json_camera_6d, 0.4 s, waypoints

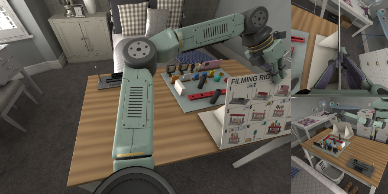R 496 -77 454, 70 64 30, 17 26 -95, 2. Base. Head -12 46. Camera 531, 0 -70 -72
{"arm": {"position": [0.496, -0.077, 0.454], "rotation": [0.690, -0.719, -0.076, 0.167, 0.260, -0.951], "gripper": 0.002}, "base": [0.000, 0.000, 0.000], "head": [-0.202, 0.798]}

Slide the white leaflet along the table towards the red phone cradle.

{"arm": {"position": [0.574, -0.093, 0.469], "rotation": [0.684, -0.725, -0.075, 0.170, 0.259, -0.951], "gripper": 0.000}, "base": [0.000, 0.000, 0.000], "head": [-0.203, 0.798]}
